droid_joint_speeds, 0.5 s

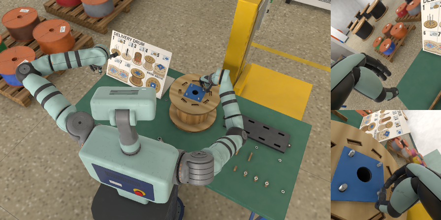R joints 54 33 -26 80 -146 92 137, 578 -134 205, 0 0 -100, 64 77 0, 5, tips 14 26 91, 15 50 92, 5 37 58. L joints 101 93 -86 126 122 -128 161, 398 377 348, 0 0 -100, -41 -91 0, 27, tips 13 -20 104, 18 -59 105, 3 -59 105. Torso joints 346. Base. Camera -332 -259 1289, 54 21 -82, 34 -94 -1

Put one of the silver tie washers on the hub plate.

[0.00, -0.01, 0.00, -0.02, 0.00, -0.02, 0.00, 0.99, 0.000, 0.000, 0.000, 0.000, 0.000, 0.000, 0.000, 0.000, 0.000, 0.00, 0.00, 0.00, 0.00, 0.00, 0.00, 0.00, 0.67, 0.000, 0.000, 0.000, 0.000, 0.000, 0.000, 0.000, 0.000, 0.000, 0.000, 0.000, 0.000, 0.000]
